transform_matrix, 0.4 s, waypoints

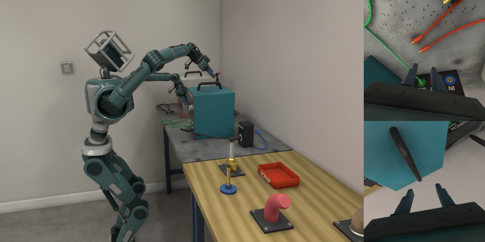R 636 -76 1247, 69 14 -71, 10 95 29, 56. L 570 309 981, 33 -27 -90, 62 79 -1, 33. Base. Camera 93 -1645 1487, 21 93 -30, 97 -23 -3
right matrix: -0.715 0.098 0.692 0.636 0.270 0.952 0.144 -0.076 -0.645 0.290 -0.707 1.247; gripper: 0.056
left matrix: -0.713 0.618 0.330 0.570 0.554 0.786 -0.273 0.309 -0.429 -0.012 -0.903 0.981; gripper: 0.033
base: 0.000 0.000 0.000

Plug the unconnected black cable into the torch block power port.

left matrix: -0.356 0.917 0.180 0.496 0.815 0.399 -0.420 0.382 -0.457 -0.003 -0.889 0.976
